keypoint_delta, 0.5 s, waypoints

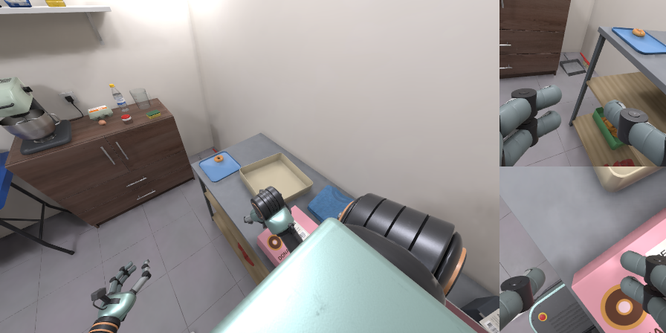R 49 618 310, -1 96 26, 100 -2 10, 61, tips 0 -39 146, 12 38 147, -12 39 147. L -374 640 154, -9 34 93, 96 -21 17, 34, tips 0 26 146, 12 -25 147, -12 -25 146. Base. Head -38 45. Camera 772, 0 71 70, 100 -1 0

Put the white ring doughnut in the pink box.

R495502506499502499508500499t500500500i500500500m500499499 L498502506494503498503501499t500500500i500501500m500500500 B623500501 E501500
